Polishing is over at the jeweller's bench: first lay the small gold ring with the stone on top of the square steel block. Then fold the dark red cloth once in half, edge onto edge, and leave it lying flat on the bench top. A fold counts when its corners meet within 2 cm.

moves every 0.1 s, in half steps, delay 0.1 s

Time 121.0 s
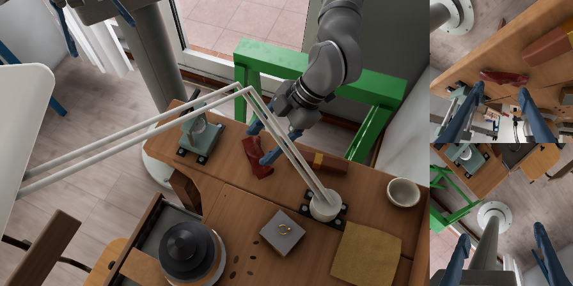C560 R423624390500600500415500448124e347580359 L503671340447583483529499404068e552608433

L500496503481532482500
L500496503479536481500
L500498503479536478500
L502498504479538478500
L502498504479538478500
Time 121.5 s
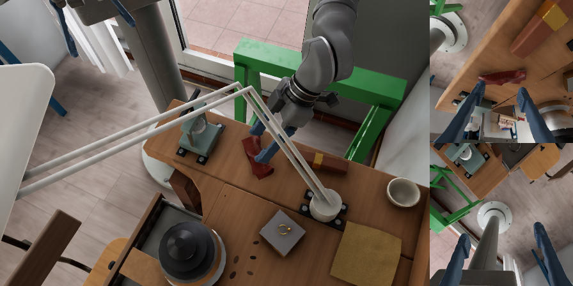C560 R423624390500600500415500448124e347579359 L504670340454587483506484401064e551605433

L502496504479538478496
L500496503479536481500
L500496503478536480497
L500496503479536478500
L502498501477536477500
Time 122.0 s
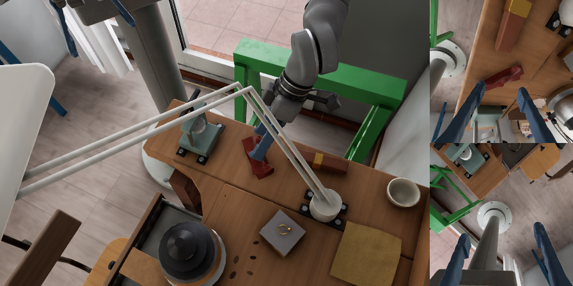C560 R423624390500600500415500448124e347580359 L504670341463591481477471407062e552602433

L500498497479534475500
L500500497477532474500
L499498494477532474500
L499500494476530473500e502478507
L501500493476530473500
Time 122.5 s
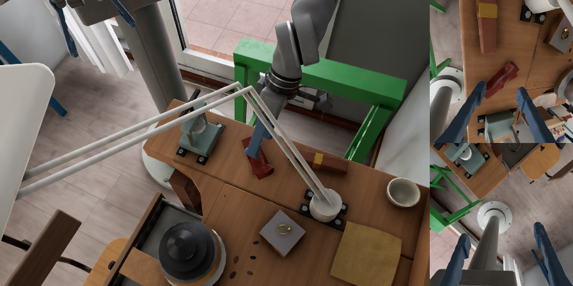C560 R423624390500600500415500448124e347580359 L504669341474593474450463422061e552599435

L501500493477530471503
L501500493477530471500
L501498493477530471504
L499498492476530473500
L501498493476530473500
